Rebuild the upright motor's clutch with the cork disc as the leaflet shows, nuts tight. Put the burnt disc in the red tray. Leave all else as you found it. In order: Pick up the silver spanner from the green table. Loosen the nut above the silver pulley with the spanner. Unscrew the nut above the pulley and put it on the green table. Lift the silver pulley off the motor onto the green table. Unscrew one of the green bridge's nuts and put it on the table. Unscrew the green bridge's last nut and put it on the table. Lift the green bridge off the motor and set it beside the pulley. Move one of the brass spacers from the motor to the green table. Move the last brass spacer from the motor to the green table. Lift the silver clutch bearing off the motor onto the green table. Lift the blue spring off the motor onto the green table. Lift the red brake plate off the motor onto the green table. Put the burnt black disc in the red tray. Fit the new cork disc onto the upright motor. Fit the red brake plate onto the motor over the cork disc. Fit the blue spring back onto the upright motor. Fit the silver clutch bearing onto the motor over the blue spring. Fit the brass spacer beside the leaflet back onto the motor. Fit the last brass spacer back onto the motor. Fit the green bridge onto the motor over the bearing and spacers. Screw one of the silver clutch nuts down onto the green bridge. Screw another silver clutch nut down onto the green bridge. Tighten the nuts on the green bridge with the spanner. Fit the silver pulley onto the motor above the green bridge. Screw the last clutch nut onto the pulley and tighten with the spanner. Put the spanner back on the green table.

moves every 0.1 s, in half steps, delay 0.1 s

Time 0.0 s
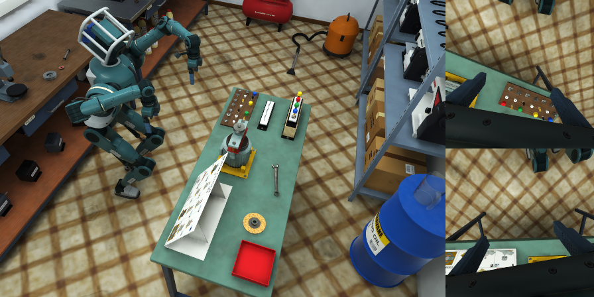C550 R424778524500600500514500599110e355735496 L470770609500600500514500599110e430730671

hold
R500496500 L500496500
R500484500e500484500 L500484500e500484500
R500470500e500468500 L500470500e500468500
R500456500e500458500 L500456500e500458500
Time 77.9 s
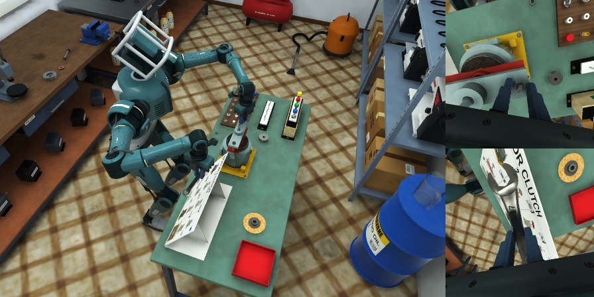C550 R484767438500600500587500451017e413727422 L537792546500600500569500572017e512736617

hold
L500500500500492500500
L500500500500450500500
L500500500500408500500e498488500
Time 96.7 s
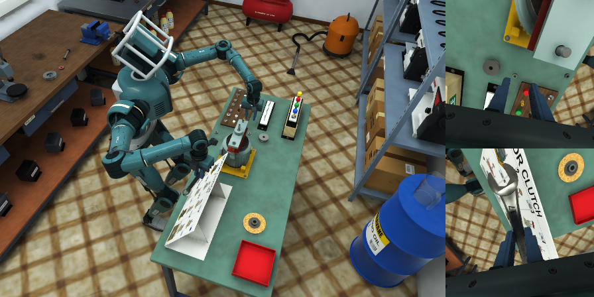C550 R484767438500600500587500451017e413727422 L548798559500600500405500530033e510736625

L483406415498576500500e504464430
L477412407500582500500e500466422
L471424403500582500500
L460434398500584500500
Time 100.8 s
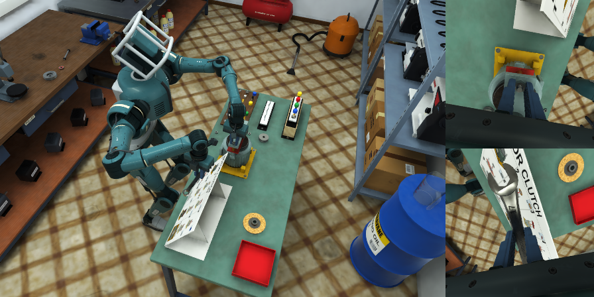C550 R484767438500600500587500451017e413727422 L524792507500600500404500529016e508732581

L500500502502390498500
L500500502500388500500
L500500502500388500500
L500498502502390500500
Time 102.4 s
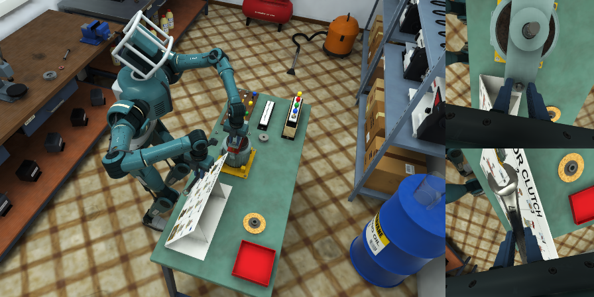C550 R484767438500600500587500451017e413727422 L524792507500600500593499462026e502719577

L498500500500508500500
L498500500500548502500
L500500500502594502500
L500502500500616500500
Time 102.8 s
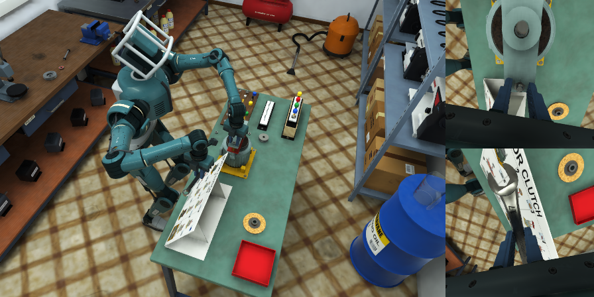C550 R484767438500600500587500451017e413727422 L524792507500600500581500441026e502719577

L500502500500616500500
L500500502500618500500
L500500500500620500500
L500500500500618500500e504510504
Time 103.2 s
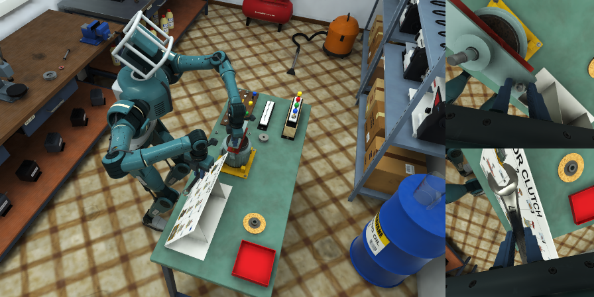C550 R484767438500600500587500451017e413727422 L524792507500600500507500400026e505724579

L500500500500616502500
L500500500500618502500
L500500500498620500500
L500500500498618500500
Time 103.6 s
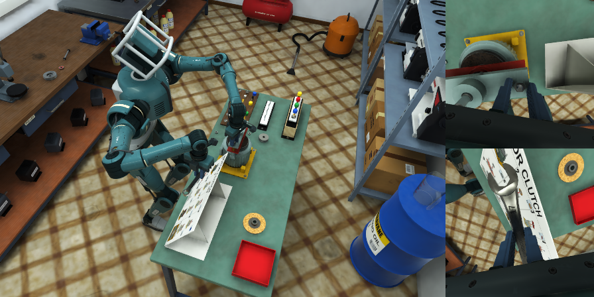C550 R484767438500600500587500451017e413727422 L524792507500600500429500430026e506727579

L500500500500618500500
L498502500500616500500
L498500500500618500500
L500500500500618502500
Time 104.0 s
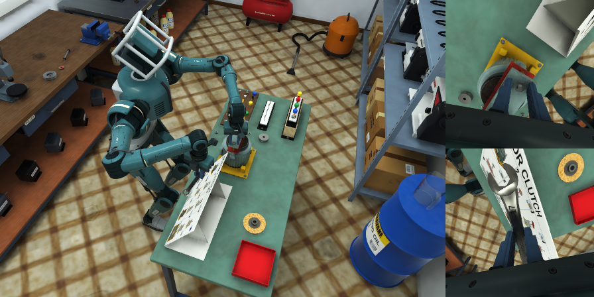C550 R484767438500600500587500451017e413727422 L524792507500600500400500510026e508731581

L500500500500616502500e502508500
L500500500500618500500
L500500500500620500500
L500502500500618502500
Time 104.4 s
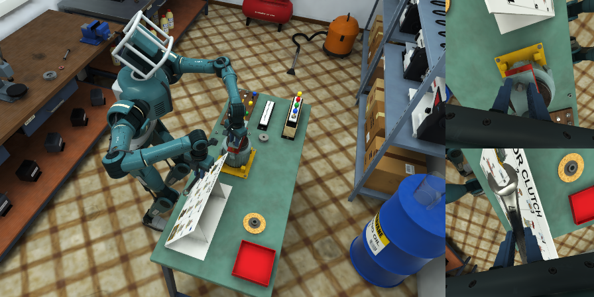C550 R484767438500600500587500451017e413727422 L524792507500600500443500582026e508733581

L500500500500618502500
L500500500500618500500
L500500500500616500500
L500500500500618500500
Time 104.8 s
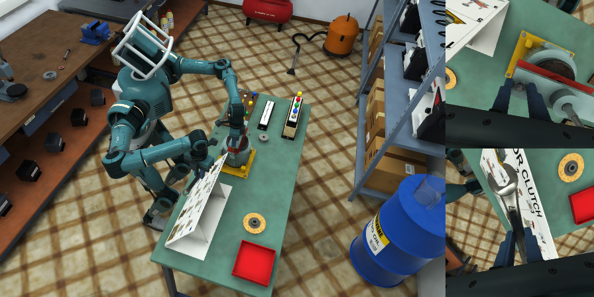C550 R484767438500600500587500451017e413727422 L524792507500600500527500596026e509736581

L500500500500612502500
L498500500500570502500
L500500500500524500500
hold
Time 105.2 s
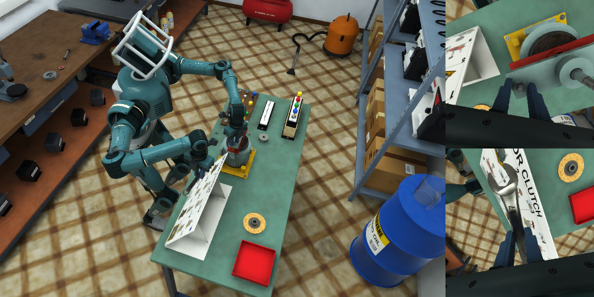C550 R484767438500600500587500451017e413727422 L524792507500600500579500561026e509738581

hold
L500500500500500500474
hold
hold
hold
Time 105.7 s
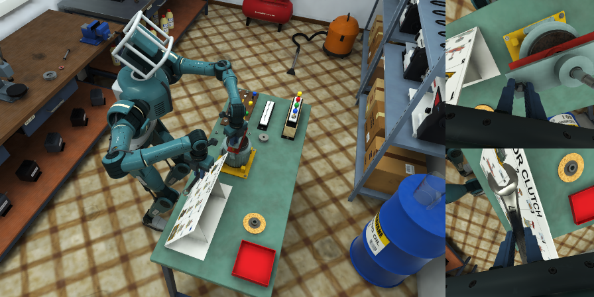C550 R484767438500600500587500451017e413727422 L524792507500600500579500561016e509738581

L500500500500492500500
L500500500500452500500e498492502
L500500500500408500500
L500500500500386498500
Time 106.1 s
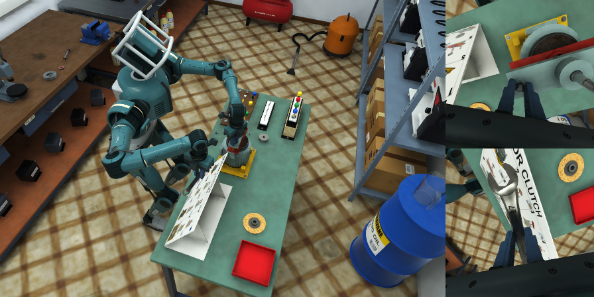C550 R484767438500600500587500451017e413727422 L524792507500600500569500572016e509737581

L500500500500382498500
L500500500500382498500
L500500500500382500500e496482500
L500500500500382500500
